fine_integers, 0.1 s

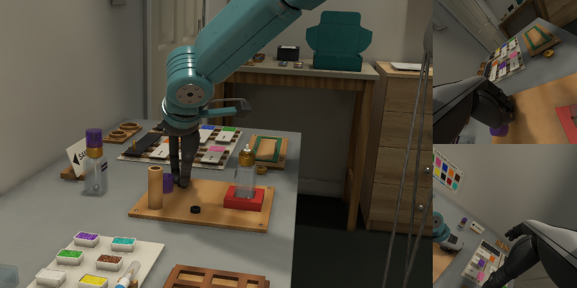R 469 -21 361, 0 0 -100, 100 0 0, 96, tips 15 -12 123, 21 106 124, 4 106 125. L 515 94 24, 0 0 -100, -56 83 0, 6, tips 15 -33 124, 23 -52 126, 6 -56 125. Camera 223 833 332, 29 -91 -29, -95 -31 4
46909,-2107,36053,-22216,-22212,2,9600,1500,-1199,12308,2123,10561,12426,403,10631,12534,51528,9369,2417,9155,-30043,-68,605,1503,-3288,12423,2341,-5233,12577,647,-5554,12544

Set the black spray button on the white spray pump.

46915,-2103,36054,-22216,-22213,3,9600,1500,-1198,12309,2123,10560,12426,403,10630,12534,51806,9309,2917,9160,-30041,-68,0,1607,-4032,12249,2285,-4969,12437,644,-5233,12399
